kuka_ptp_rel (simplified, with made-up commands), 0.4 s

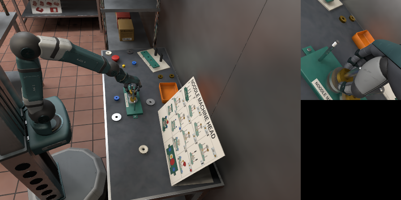R joints 0 2 126 15 0, 526 11 66, 0 0 -100, 100 -1 0, 27, tips 15 25 124, 24 67 125, 7 67 125. Torso joints 505. Base. Camera 193 -738 883, 36 58 -73, 89 -46 7

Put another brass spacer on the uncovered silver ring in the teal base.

PTP_REL {A1 -0.01, A2 0.19, A3 0.15, A4 -0.34, A5 0.01}
GRIP(11.8)
SET_thumb({thumb_x -0.2, thumb_y -1.7, thumb_z 0.4})
SET_index({index_x 0.5, index_y 1.1, index_z 0.0})
